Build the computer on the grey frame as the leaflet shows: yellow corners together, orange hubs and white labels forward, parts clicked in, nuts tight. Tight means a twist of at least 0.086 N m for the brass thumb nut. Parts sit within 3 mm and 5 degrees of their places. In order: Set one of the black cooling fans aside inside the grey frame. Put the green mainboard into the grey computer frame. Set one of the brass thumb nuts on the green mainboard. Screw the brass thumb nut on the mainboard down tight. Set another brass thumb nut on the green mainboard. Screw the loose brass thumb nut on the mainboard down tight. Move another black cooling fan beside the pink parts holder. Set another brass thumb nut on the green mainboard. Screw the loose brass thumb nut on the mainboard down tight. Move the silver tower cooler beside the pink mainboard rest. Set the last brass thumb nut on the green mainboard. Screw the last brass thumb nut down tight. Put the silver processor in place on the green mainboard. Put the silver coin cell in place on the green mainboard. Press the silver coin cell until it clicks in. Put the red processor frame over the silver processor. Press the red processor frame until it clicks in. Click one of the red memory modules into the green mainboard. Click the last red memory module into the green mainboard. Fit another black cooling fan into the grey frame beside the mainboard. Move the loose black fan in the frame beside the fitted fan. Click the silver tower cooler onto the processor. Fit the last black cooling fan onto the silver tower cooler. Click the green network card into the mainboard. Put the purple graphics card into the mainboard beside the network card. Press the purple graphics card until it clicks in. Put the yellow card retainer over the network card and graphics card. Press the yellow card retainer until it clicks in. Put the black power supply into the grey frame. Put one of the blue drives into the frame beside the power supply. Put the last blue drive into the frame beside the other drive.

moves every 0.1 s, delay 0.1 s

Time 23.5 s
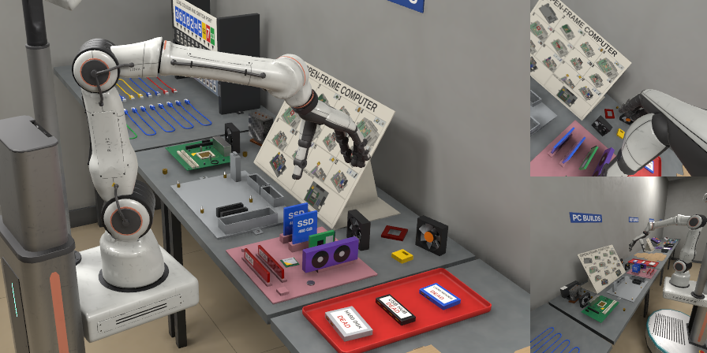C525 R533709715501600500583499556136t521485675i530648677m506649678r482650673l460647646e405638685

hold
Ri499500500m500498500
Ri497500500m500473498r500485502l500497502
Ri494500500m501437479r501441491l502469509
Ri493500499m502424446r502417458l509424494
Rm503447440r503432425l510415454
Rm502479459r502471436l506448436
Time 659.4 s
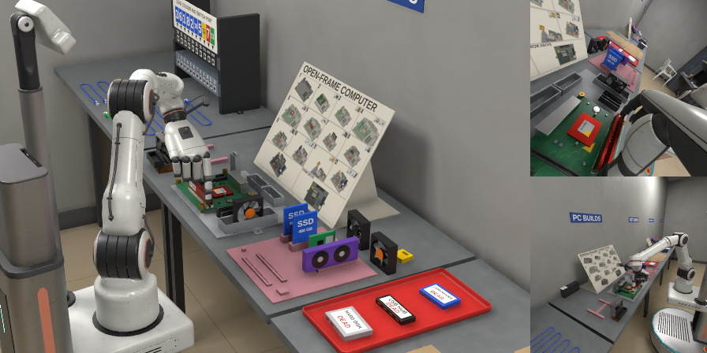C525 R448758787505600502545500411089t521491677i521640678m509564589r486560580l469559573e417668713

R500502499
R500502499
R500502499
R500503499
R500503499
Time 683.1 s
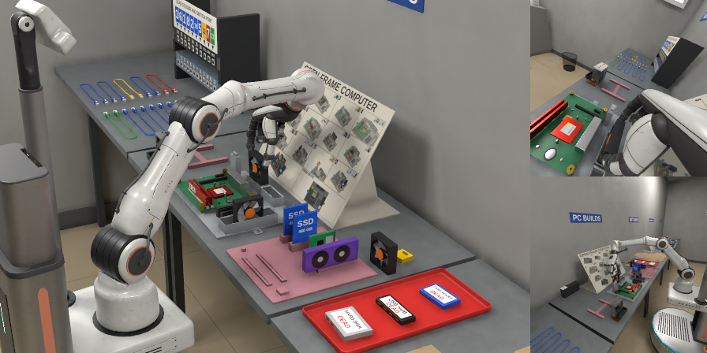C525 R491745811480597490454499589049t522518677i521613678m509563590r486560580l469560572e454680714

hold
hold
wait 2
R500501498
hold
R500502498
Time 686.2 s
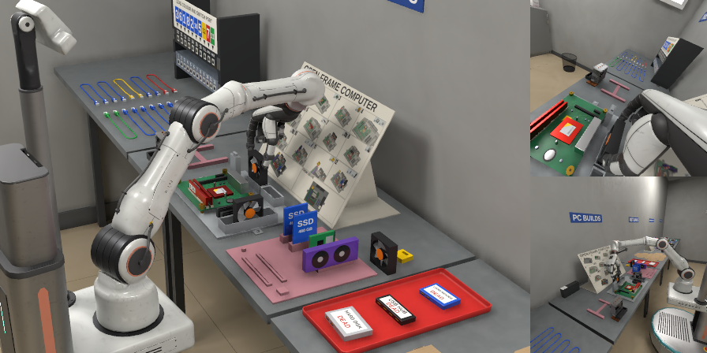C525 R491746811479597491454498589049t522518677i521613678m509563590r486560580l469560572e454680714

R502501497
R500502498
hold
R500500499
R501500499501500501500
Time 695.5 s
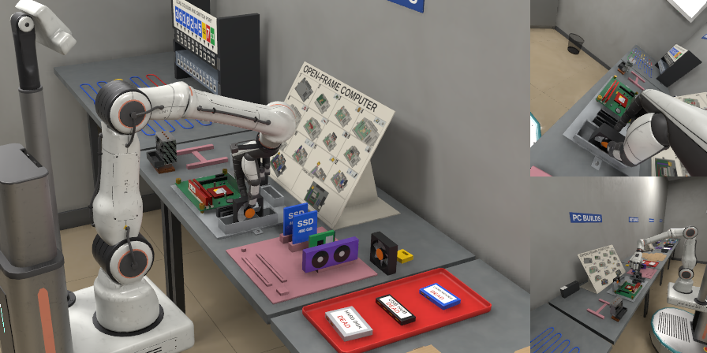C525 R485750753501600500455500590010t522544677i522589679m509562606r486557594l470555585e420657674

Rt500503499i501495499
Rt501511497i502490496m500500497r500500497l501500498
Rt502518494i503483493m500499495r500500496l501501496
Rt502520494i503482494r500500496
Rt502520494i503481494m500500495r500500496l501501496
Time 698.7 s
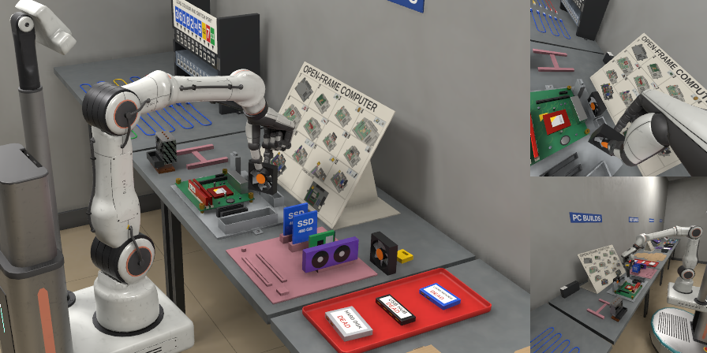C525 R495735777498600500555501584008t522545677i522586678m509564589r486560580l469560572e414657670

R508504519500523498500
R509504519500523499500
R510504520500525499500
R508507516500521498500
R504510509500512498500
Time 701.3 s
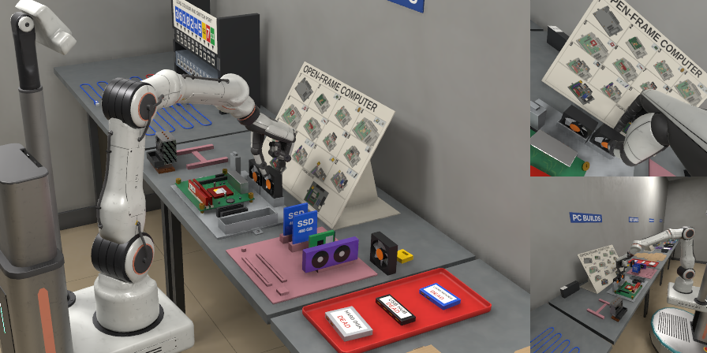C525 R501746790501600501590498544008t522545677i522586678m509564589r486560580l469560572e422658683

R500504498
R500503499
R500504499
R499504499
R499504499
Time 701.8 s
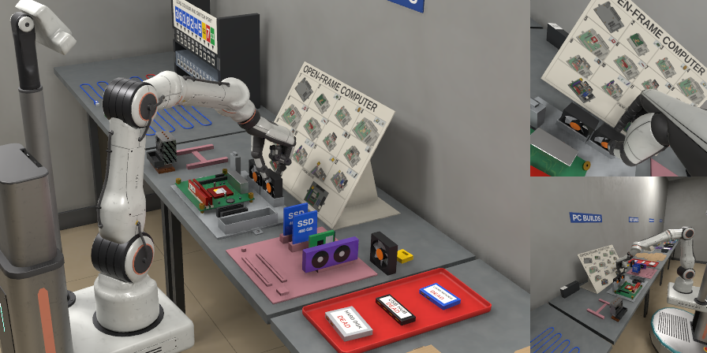C525 R501749790501600501590498544008t522545677i522586678m509564589r486560580l469560572e422659684

R500504499
hold
R500499499500500500500
Rt503519494r499501499
hold
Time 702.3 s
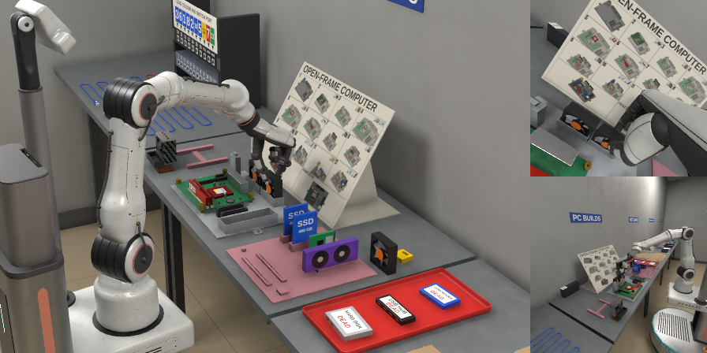C525 R501750790502600501590498544008t522545677i522586678m509564589r486560580l469560572e422659684

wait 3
Rt503518495i503482494
Rt501509498i501491498
Rt500499500i500501500l500500501
Rl500500501
Rt500499500i500501500l501500500
Rt500498500i499502500l501500500
Rt500497500i499503500
Rt500493499i499508499m500500503r500499502l500499502
Rt500495500m500498510r501497509l501496505
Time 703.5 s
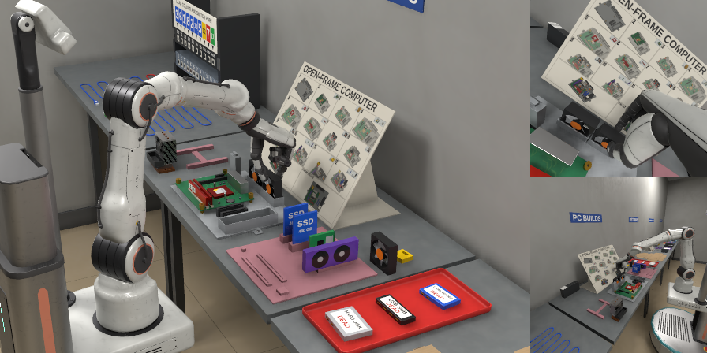C525 R501750790502600501590498544015t522541677i521590679m509564589r485561579l469560573e422659684

Rt500498500i500504500m500499507r500498506l501497509
Rm499499509r501496506l501499505
Rm499500508r500498505l501500504
Rr500498504l501500502
Rr500500503l500500502
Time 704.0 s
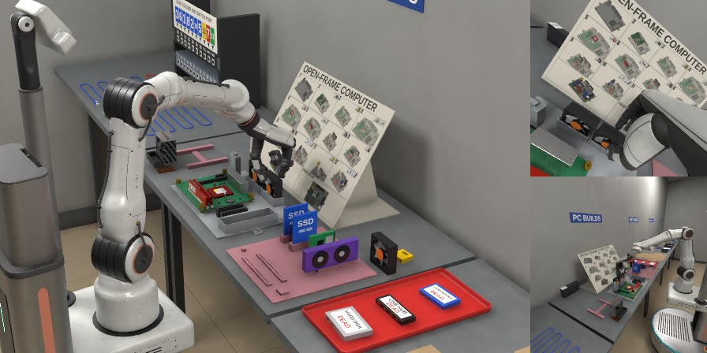C525 R501750790502600501590498544020t522538676i521596678m509562603r486556590l469556581e422659684

Rm500500502r500501502l500500502
Rr500501502
R500492499r500501502
R499482499t500499500l501499501
R490476506t500494500i500505500
R475477518t500488500i500511500
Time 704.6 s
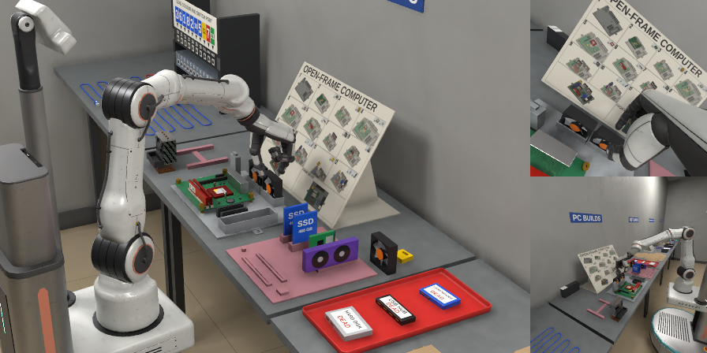C525 R501745790502600501590498544020t522537677i522596678m509562605r486557594l470556584e421658683

R463479528
R459482531t500494500
R458483532500500501500
R459484532
R458484532
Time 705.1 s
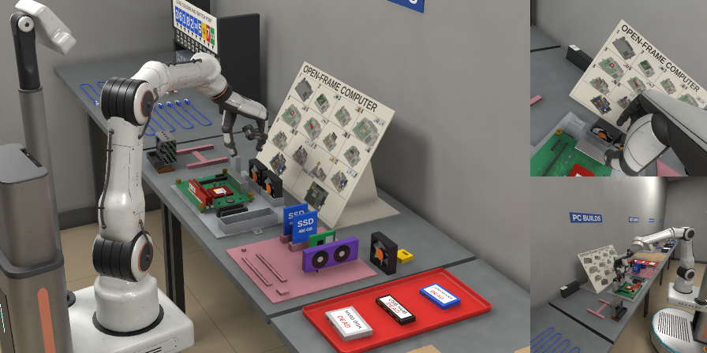C525 R480735806502600501590498544037t521526677i522607678m509562605r486557594l470555585e420659687

R458485532
R458488532500500501500
R457491533
R457496533
R457500533
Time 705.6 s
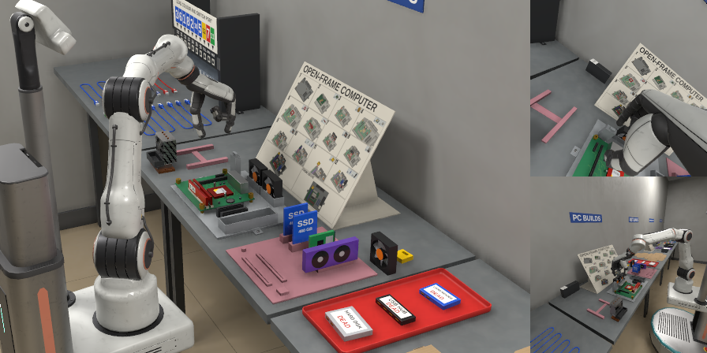C525 R456728824501600501590498543037t521526677i522607678m509562605r486557594l470555585e417662700

R457503533
R456505533
R457506533
R458506532500500501500
R462505529
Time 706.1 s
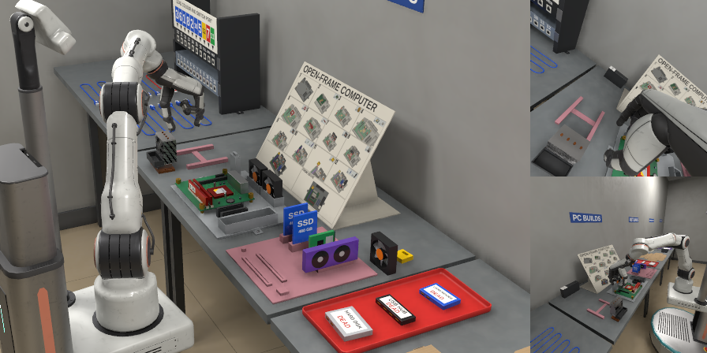C525 R432731843501600501590499543037t521526677i522607678m509562605r486557594l470555585e411671718

R467505525
R475503519
R484502512
R492500506
hold
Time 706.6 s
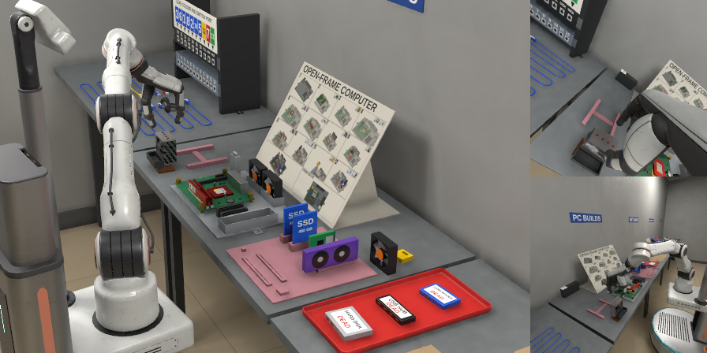C525 R418733854501600500590499543037t521526677i522607678m509562605r486557594l470555585e404684733

hold
hold
hold
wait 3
R501508498
R501519499
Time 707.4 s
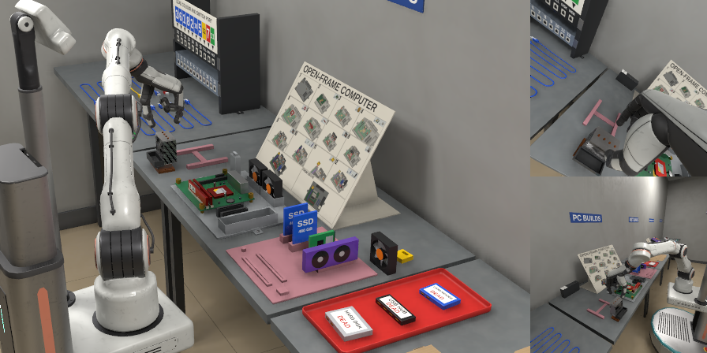C525 R417733854500600501590500543037t521526677i522607678m509562605r486557594l470555585e404684733

R501527500
R500527499501501501500
R500522499
R500514499
R500507499
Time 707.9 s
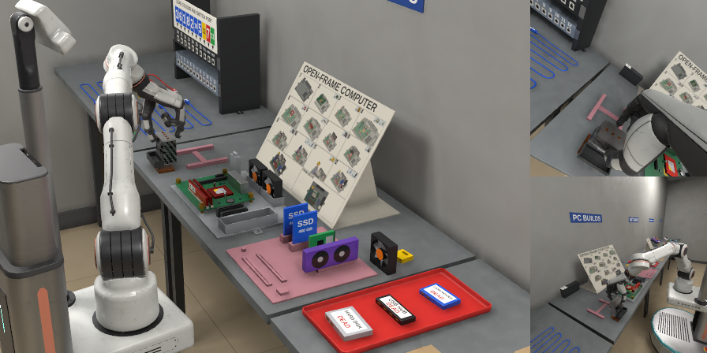C525 R417746855499600501590500543037t521526677i522607678m509562605r486557594l470555585e404683732

hold
hold
Rt500505500i500496500
Rt500507500i500494500
Ri500494500
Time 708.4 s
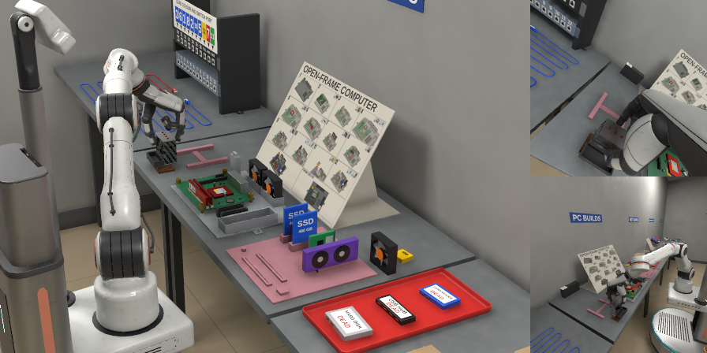C525 R417748855499600501590500543033t521528677i522605678m509562605r486557594l470555585e404683732

Rt500505500i500494500
Rt500504500i500494500
Rt500504500i500493499
Rt500499500i499493499
Rt500501500i499498500
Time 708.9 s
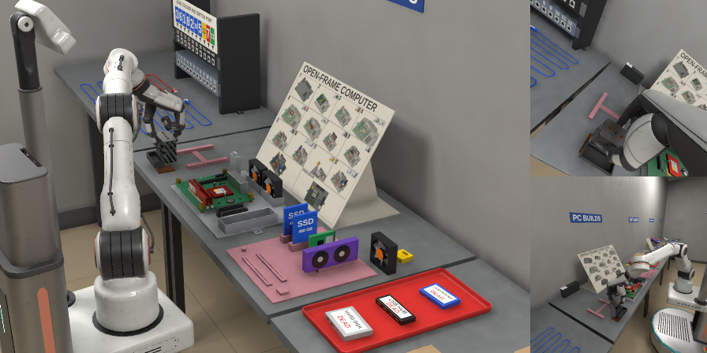C525 R417748855499600501590500543023t521535677i522597678m509562605r486557594l470555585e404683732

Rt501516496i502485496m500500498r500501498l500501498
Rt503532491i505471491m500500495r500500496l501500496
Rt504541486i506461485r500500496l501501496
Rm500500495r500500496l501501496
Rt504540486m500500496r500500496l501501496
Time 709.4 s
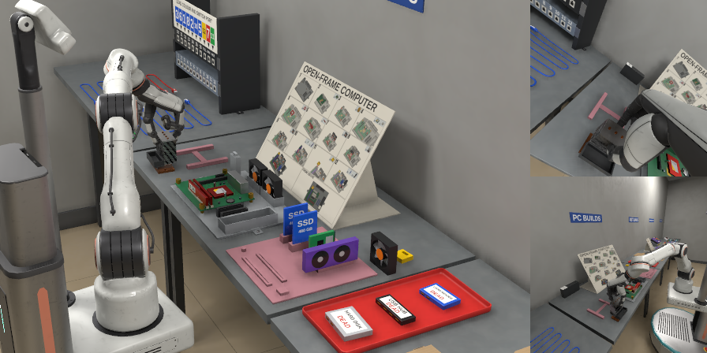C525 R417748855499600501590500543020t521537676i521594678m509562600r486557590l470556581e404683732

Rm500500496r500500496
Ri507461485m500500496r499501496l500501497
R501496498m500500496r499501496l500500497
R501486497m500500496r499501496l500501497
R505475494m500500496r500501497l500501497
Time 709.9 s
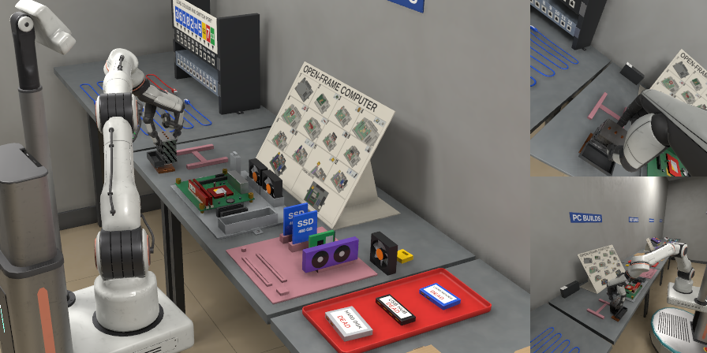C525 R418748854499600501590500543020t521537676i521594678m509562594r486557583l470557575e404683732

R517472480
R529473465500499500500m500502498r500502498l500501498
R536473457
R536476456
R537481455t503540486m500500499r499502499
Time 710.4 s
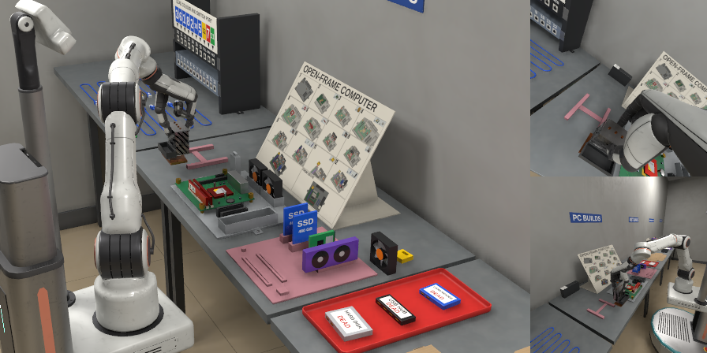C525 R431734839499600502590500544020t521537676i521594678m509564589r486559580l469559572e410671718

R537485455
R539491453
R540498452499499500500
R538504454
R537507455
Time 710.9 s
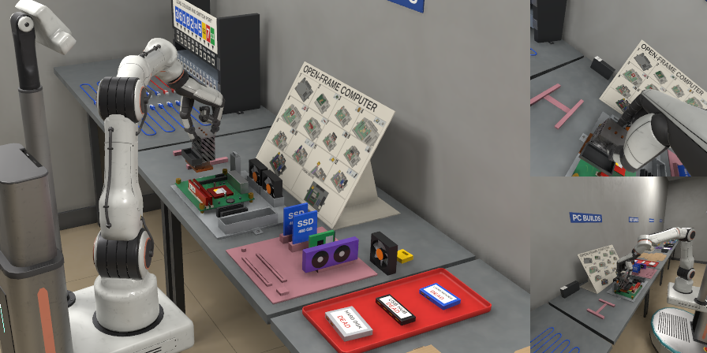C525 R452730815499600502589500545020t521537676i521594678m509564589r485561579l469559572e415660693

R533507460
R528507466
R518508478
R508509490
R502506497
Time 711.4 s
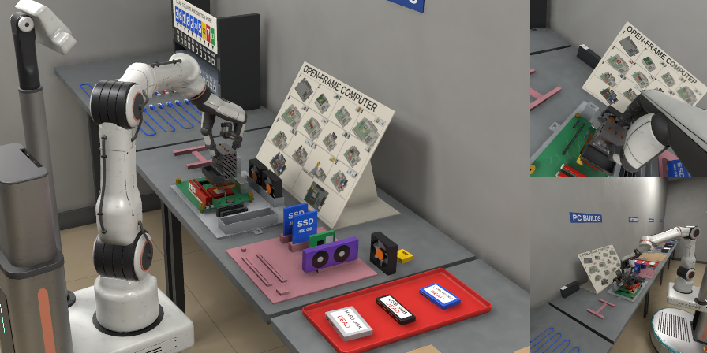C525 R467736798499600502589500545020t520537676i521594678m509564589r485561579l469559572e416657678

hold
hold
hold
hold
R500500500501499500500
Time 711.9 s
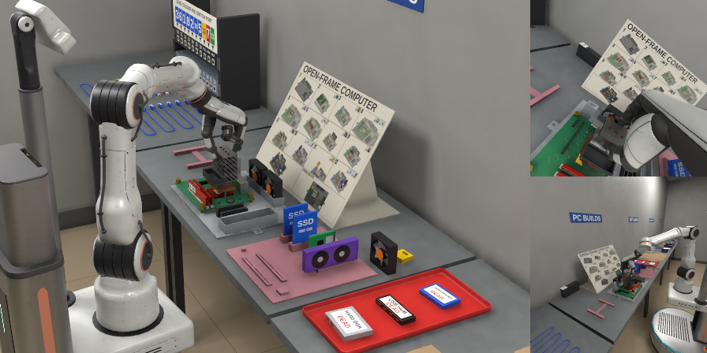C525 R467737798499600501590500545020t520537676i522594678m509564589r485561579l469559572e416657678

R499501500
R499501499
R500501499
R500501499
R500501499501500500500
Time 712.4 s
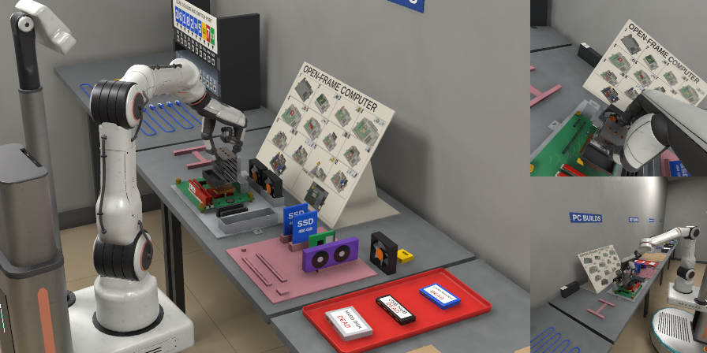C525 R467738798499600502589500545020t520537676i522594678m509564589r485561579l469559572e416657678

R500501499
R500502498
R500503499
R500503499
R500501499
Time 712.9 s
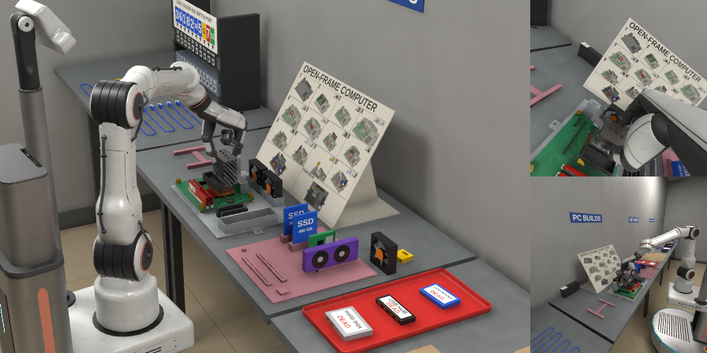C525 R467740798499600502589499545020t520537676i521594678m509564589r485561579l469559572e416657678

R500501499
R500501499
R500501498
R500502498
R500498499
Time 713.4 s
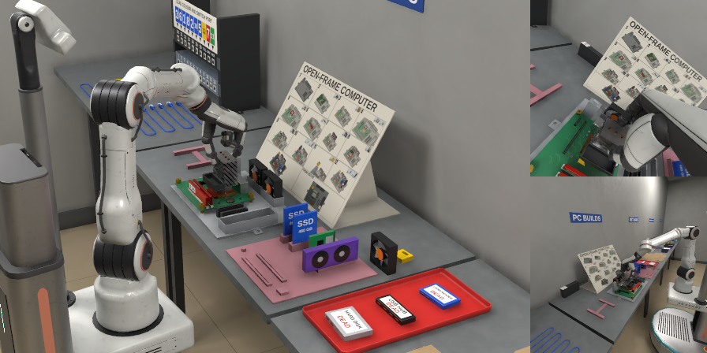C525 R467741798499600503589499545020t520537676i521594678m509564589r485561579l469559572e416657678

Rt505539486
hold
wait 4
R500500498
R500503498
R500505498
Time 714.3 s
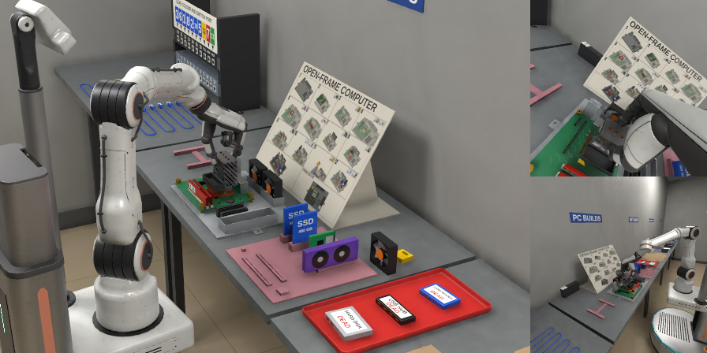C525 R467741798499600503589499545020t520537676i521594678m509564589r485561579l469559572e416657678

R500507498
R499509498
R499512497
R499514497
R500516497
R499518498
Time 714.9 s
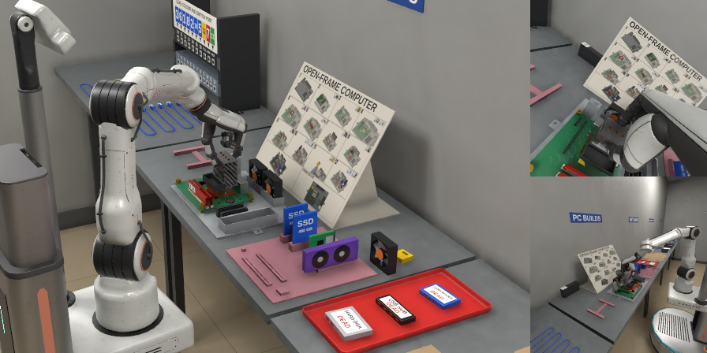C525 R467742798500600504589499546020t520538676i521595678m509564589r485561579l469559572e416657678

R499520498
R500499499499500500500
hold
hold
hold
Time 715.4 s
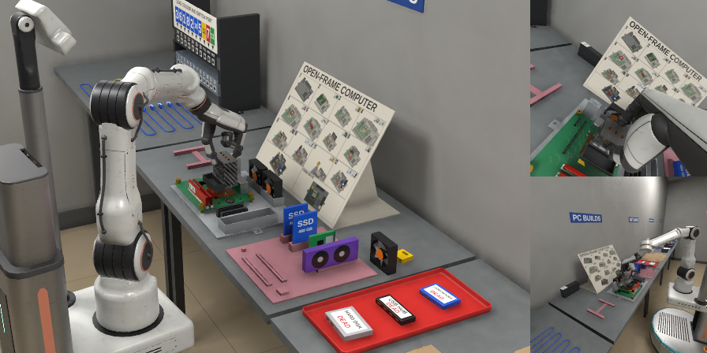C525 R467742798500600503589499545020t520537676i521594678m509564589r485561579l469559572e415658678

hold
hold
R500498499
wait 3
R500500499t503524494i504475493
R500500498t500504499i500496499
R499501498t500499500i500501500
R499501498t500499500i500501500
R500501498499500500500t500498500i500501500
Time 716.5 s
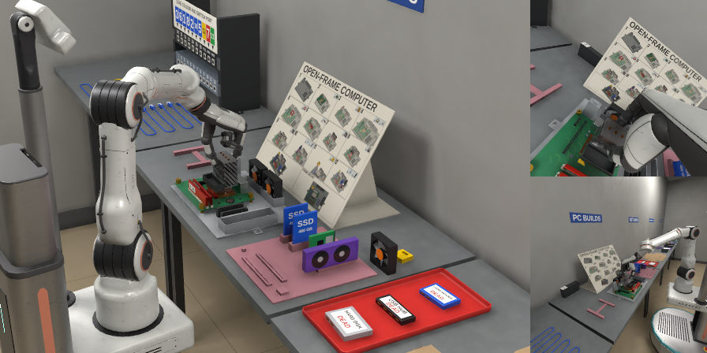C525 R467742798500600503589499546022t520536676i521597678m509564589r485561579l469559572e415657678

Rt500497500i500501500r501500500l499500500
Rt500494500i500505499m500499505r501498503l500498503
Ri500506499m500499508r501499505l500498505
Rt501497501i500504500m500499508r500496507l501498508
Rm500500509r499498509l501499506
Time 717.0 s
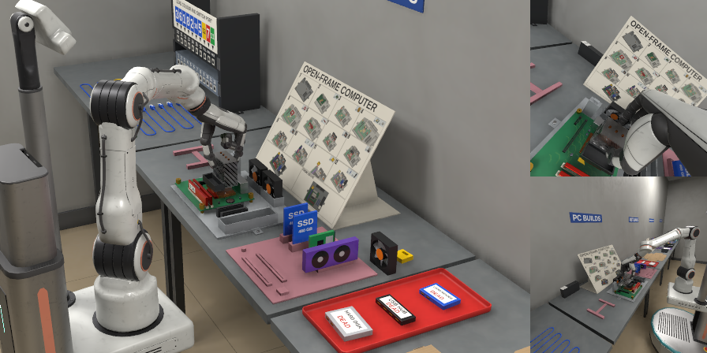C525 R467742798500600502589499546030t520531676i521602677m509563593r487559582l468557575e416657678

Rm500500508l501500504
Rm499500506r499501505l501500502
Ri500499500r500500503l501500502
Rm500500502l500500502
Rl500499502
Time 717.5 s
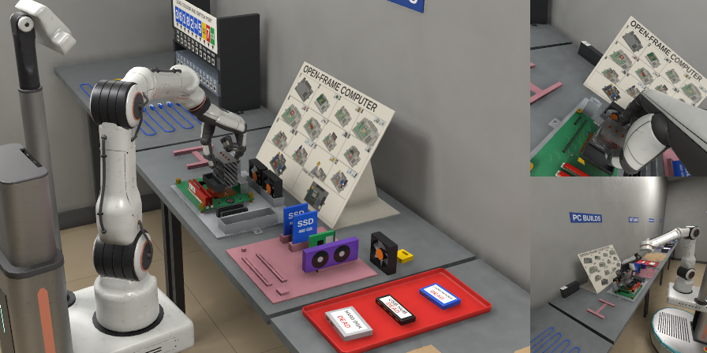C525 R467742798500600502589499546032t521530677i521604678m509562604r486557593l469557582e416657678

R500494499m500500501r500500501
R500482499l501499501
R504473495500502500500t500496500i500504500
R514471485500507500500t500490500i500510500
R526476474500511501500t500485500i500515500
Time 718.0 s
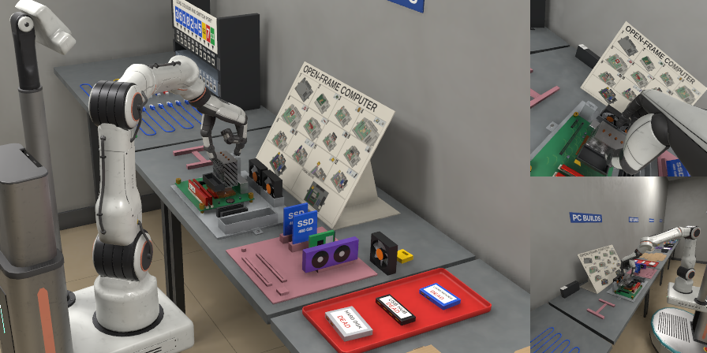C525 R468734796500600502590499543035t521527677i522606678m509562605r486557594l470555584e415657677

R536489464500515501500t500483500i500516500
R541501460500519500500t500488500i500512500
R544504457499520500500
R545505456499520500500
R546505456499520499500
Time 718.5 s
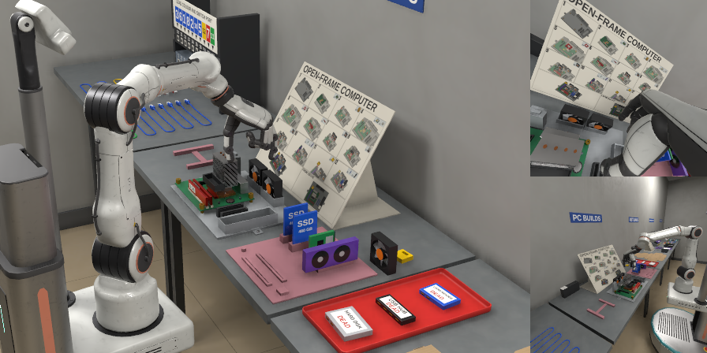C525 R489731777499600503599500513063t521508677i521625678m509562605r486557594l470555584e414657672

R545505456498520499500
R544505457498520499500
R544505457499520499500
R544505457499520499500
R545505456498520499500
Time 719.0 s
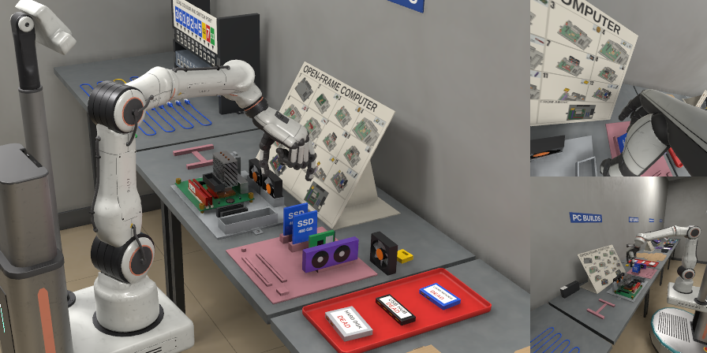C525 R514733753500600503597501476064t521508677i521625678m509562605r486557594l470555584e416657673

R544505457498519499500
R545504457499520499500
R545505456499520499500
R544505457498519499500
R545505456498520499500
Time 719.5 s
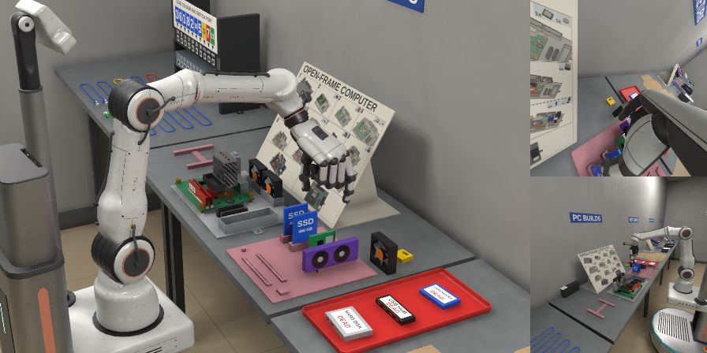C525 R538736730500600502582501442064t521508677i521625678m509562605r486557594l470555584e426658680

R544505457499520499500
R544505457499520499500
R542504459499519499500
R537504464499516499500
R529504471499513499500
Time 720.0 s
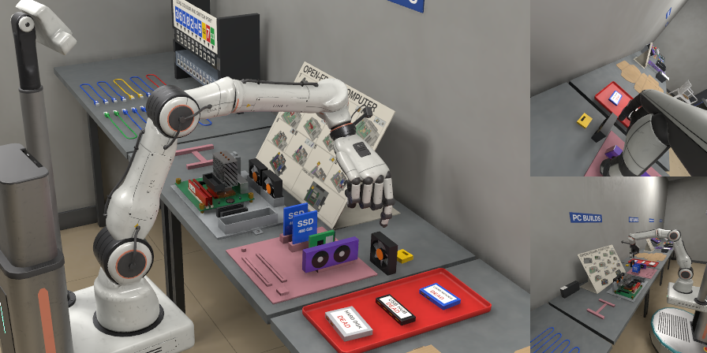C525 R562738708500600502556501417064t521508677i521625678m509562605r486557594l470555584e445664686

R520502480499509499500
R512501488499506499500
R505500494
hold
hold
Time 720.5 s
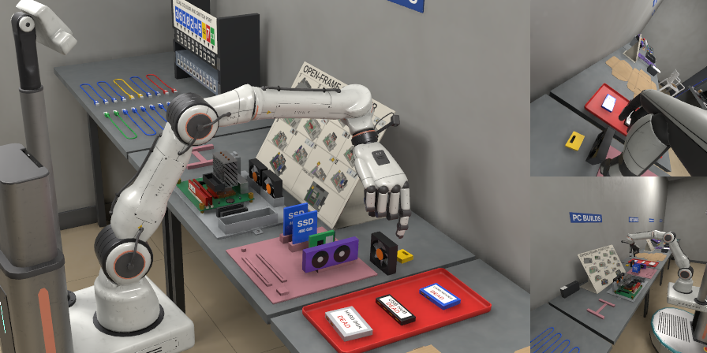C525 R571739700501600501545501410064t521508677i521625678m509562605r486557594l470555584e455669687

hold
R499499500
hold
R498499501
hold
hold
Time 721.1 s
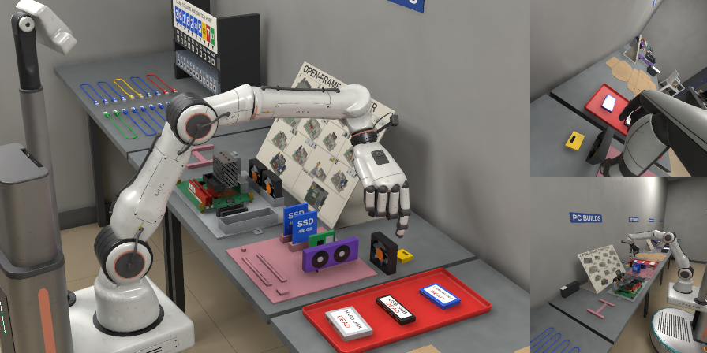C525 R570739700501600501545500411064t521508677i521625678m509562605r486557594l470555584e455669687

hold
R499509500500500501500
R500519500499499501500
R500527499
R499528499
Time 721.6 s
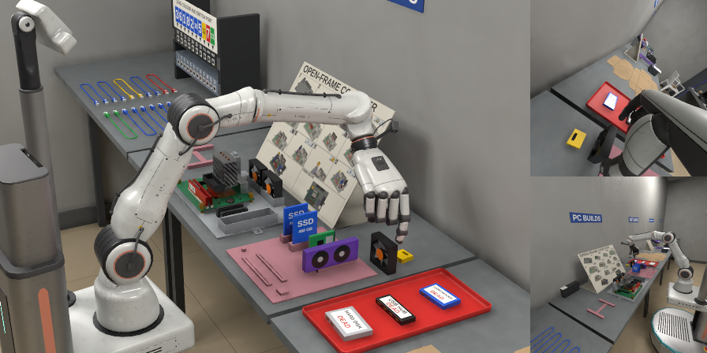C525 R571745700500600500546500411064t521508677i521625678m509562605r486557594l470555584e456670688

R499522499
R499514500
R499506500
hold
hold
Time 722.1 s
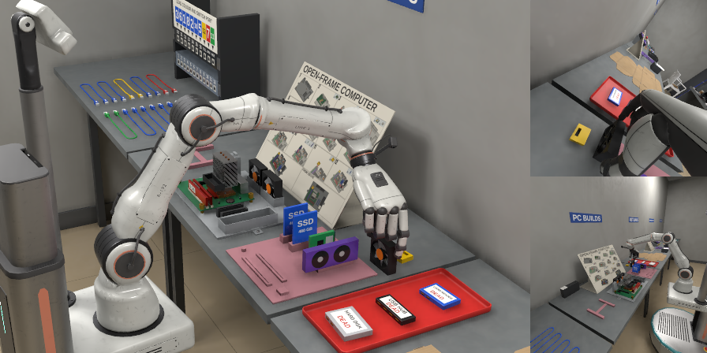C525 R571754700501600500546500411064t521508677i521625678m509562605r486557594l470555584e457671688

Rt500503500i500498500
Rt500505500i500495500
hold
Rt500504500i500495500
Rt500503500i500495500
Rt500503500i500495500
R499500499t500504500i500495500
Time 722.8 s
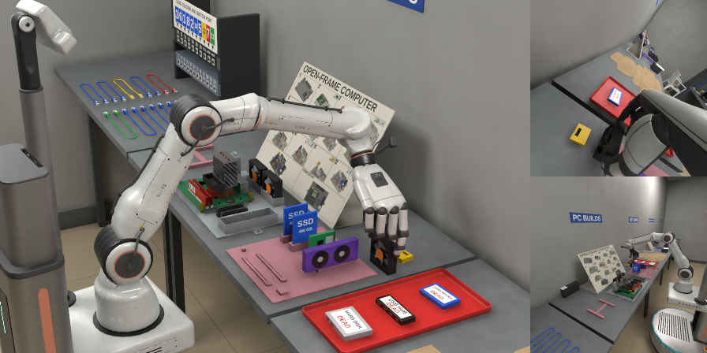C525 R571754700501600500546500411054t521514677i521617678m509562605r486557594l470555584e457671688

Ri500495500
Rt500499500i500499500
Rt501509499i501491499m500500498r500500498l500500499
Rt501519498i501482498m500499495r500500496l501500496
Rt501526497i502476497r500500496l501501496
Ri502476497m500500495r500500496l501501496
Rt501527496i502473496m500500495r500500496l501501496
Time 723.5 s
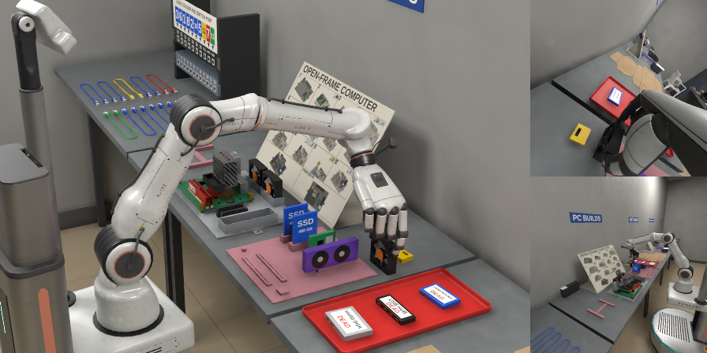C525 R571754700501600500546500411048t521518677i521613678m509561601r486557590l470556581e457671688

Rr500501496
Rm500500496r500501496l500501497
Ri503474496m501500496r500501496l500501497
R499497500m501500496r500501496l500501497
R500487500m500501496r500501496l500501497
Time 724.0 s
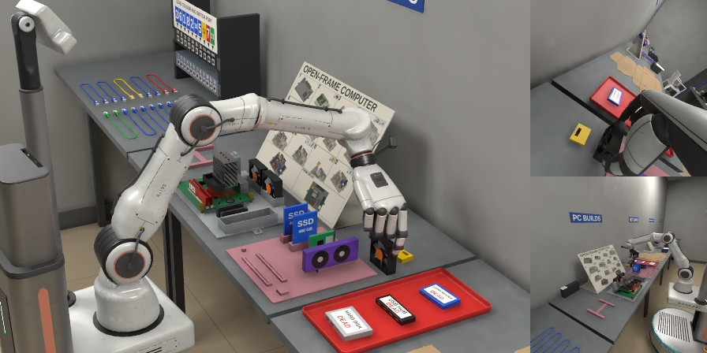C525 R571754700501600500546500411048t521518676i521613678m509561594r486558584l470558576e457671688

R499474500
R497459499m500502498r499502498l500501499
R491450500
R474455502
R457468503m500501499r500502499
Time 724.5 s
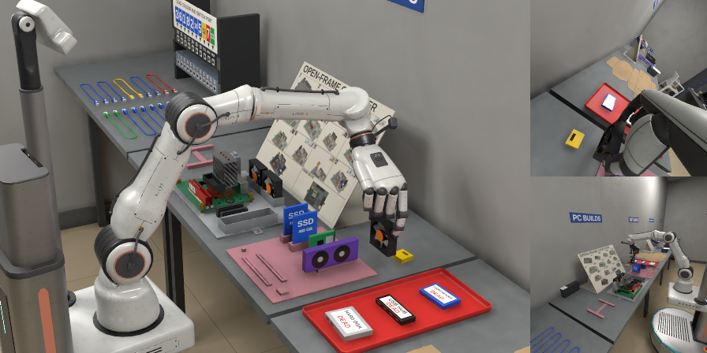C525 R569738700501600500545500411049t521518676i521613678m509563590r486560580l469559573e454668687

R447475503
R443479504
R442485504
R442490503
R440496503
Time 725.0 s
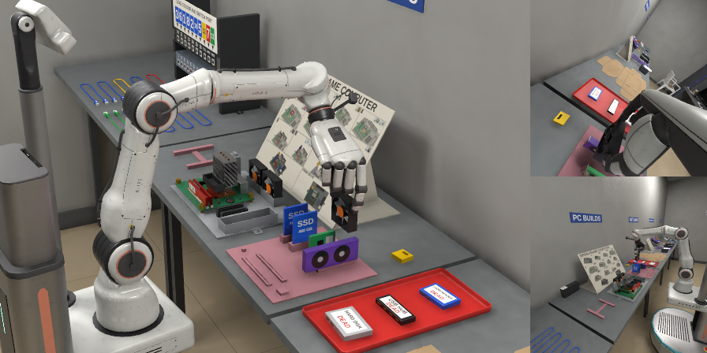C525 R542725702502600500546499411049t521518676i521613678m509564589r486561579l469559572e430659679

R441502504
R441507504
R443511503
R450512503
R457511503
